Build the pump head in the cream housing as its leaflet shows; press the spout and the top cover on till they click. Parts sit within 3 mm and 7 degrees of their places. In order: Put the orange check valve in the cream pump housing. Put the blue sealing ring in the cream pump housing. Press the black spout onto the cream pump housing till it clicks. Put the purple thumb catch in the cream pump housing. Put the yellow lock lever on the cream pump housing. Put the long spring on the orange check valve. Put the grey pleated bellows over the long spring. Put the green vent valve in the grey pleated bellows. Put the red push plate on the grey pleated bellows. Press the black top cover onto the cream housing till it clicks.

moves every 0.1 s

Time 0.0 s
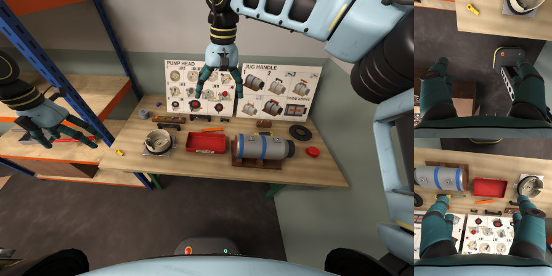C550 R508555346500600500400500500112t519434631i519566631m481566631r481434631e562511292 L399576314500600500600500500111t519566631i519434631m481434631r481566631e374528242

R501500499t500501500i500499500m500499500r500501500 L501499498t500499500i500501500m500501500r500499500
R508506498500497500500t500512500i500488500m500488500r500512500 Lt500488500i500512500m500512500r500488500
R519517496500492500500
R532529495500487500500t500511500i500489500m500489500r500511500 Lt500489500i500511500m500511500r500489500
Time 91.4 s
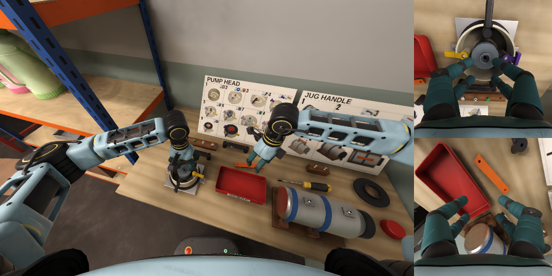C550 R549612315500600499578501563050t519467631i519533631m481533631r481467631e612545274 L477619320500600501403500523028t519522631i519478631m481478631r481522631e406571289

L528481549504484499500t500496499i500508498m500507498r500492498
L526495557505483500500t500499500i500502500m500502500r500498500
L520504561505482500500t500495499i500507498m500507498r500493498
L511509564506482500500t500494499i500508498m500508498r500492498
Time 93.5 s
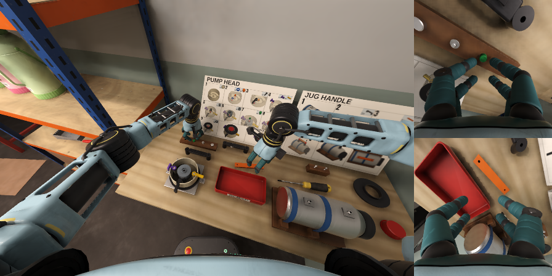C550 R548613315500600499578501563050t519467631i519533631m481533631r481467631e612545274 L480635368497599511403500477020t519518631i519482631m481482631r481519631e439569298

hold
Lt500495500i500504500m500504500r500496500
hold
Lm500505500
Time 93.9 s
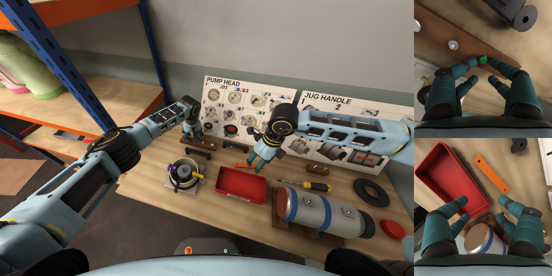C550 R548613315500600499578501563050t519467631i519533631m481533631r481467631e612545274 L480636368497599512403500477017t519517631i519483631m481483631r481517631e440570298

Lt500495500i500505500m500505500r500496500
Lt500495500m500504500r500496500
Li500505500m500504500
Lt500501500i500499500r500496500
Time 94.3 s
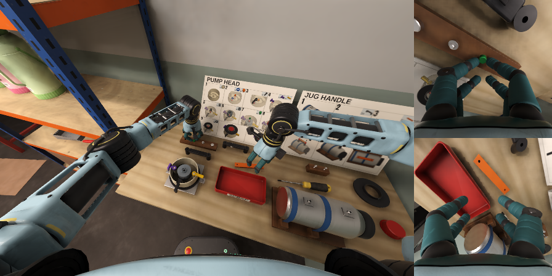C550 R548613315500600499578501563050t519467631i519533631m481533631r481467631e612545274 L480636368497599512403500477010t519512631i519486631m481489631r481513631e440570298

Lt500497499i500505498m500503499r500498499
Li500506498m500503499r500497499
Lt500495499m500503498
hold
hold
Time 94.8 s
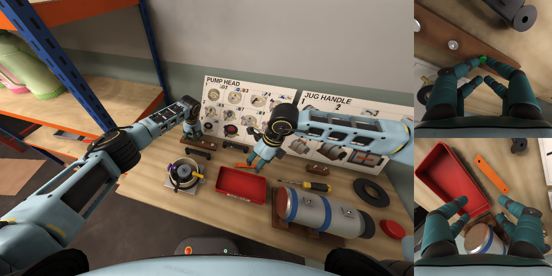C550 R548613315500600499578501563050t519467631i519533631m481533631r481467631e612545274 L480636368497599512403500477009t519512631i519487631m481493629r481509630e440570298

L499494499
L499485497
L498473491e481491503
L497465480
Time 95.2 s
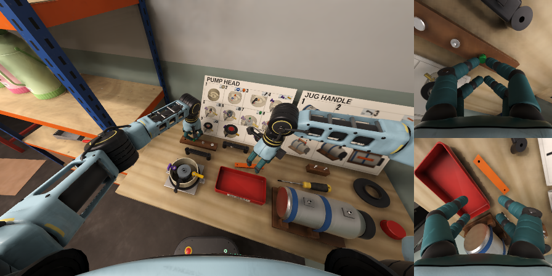C551 R548613315500600499578501563050t519467631i519533631m481533631r481467631e612545274 L480633367497599512403500477008t519511631i519486631m481493629r481509630e437569298

L494464465
L492466452
L490472443
L489476439
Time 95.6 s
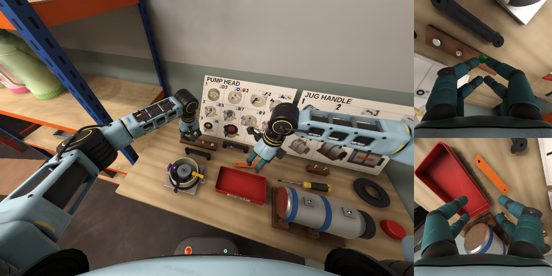C550 R549612315499600499578501563050t519467631i519533631m481533631r481467631e612545274 L479622355497599513403500477008t519511631i519486631m481493629r481509630e423567297

L489480436
L489483435
L489488435
L489493437e472502484
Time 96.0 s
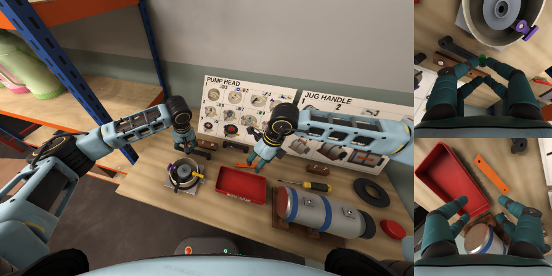C550 R549612315499600499578501563050t519467631i519533631m481533631r481467631e612545274 L475616336497599514403501477008t519511631i519486631m481493629r481509630e410569291

L491504446e477503485
L493512458
L496513473
hold
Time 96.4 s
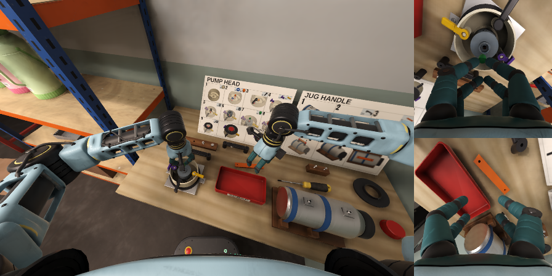C550 R549613315500600499578501563050t519467631i519533631m481533631r481467631e612545274 L473619322497599513403500477008t519511631i519486631m481493629r481509630e403570287

hold
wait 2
L499500499
hold
hold
